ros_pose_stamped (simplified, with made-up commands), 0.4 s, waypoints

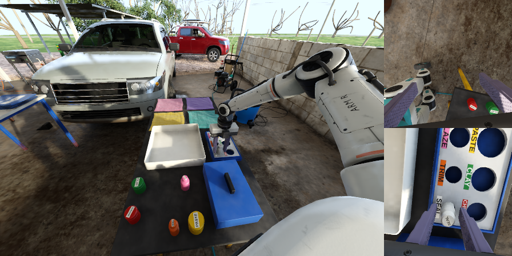R 503 -410 53, 0 0 -100, -38 -92 0, 46. L 320 320 338, 0 0 -100, 100 0 0, 128. Base. Head -29 37. Camera 146 -42 575, 70 -38 -61, -48 -88 0
right_pose: {position: {x: 0.5029, y: -0.4098, z: 0.0526}, orientation: {x: 0.981, y: -0.196, z: 0.002, w: 0.002}}
right_gripper: {position: 0.0459}
left_pose: {position: {x: 0.3198, y: 0.3204, z: 0.3380}, orientation: {x: -0.708, y: -0.706, z: 0.001, w: 0.001}}
left_gripper: {position: 0.1280}
base: {forward: 0.0000, left: 0.0000, turn_left: 0.000}
head: {pan: -0.500, tilt: 0.650}

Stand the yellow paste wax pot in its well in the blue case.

right_pose: {position: {x: 0.5026, y: -0.4105, z: 0.0747}, orientation: {x: 0.981, y: -0.196, z: 0.002, w: 0.002}}
left_pose: {position: {x: 0.3198, y: 0.3204, z: 0.3380}, orientation: {x: -0.709, y: -0.705, z: 0.001, w: 0.000}}
base: {forward: -0.0001, left: 0.0000, turn_left: 0.000}
head: {pan: -0.499, tilt: 0.652}
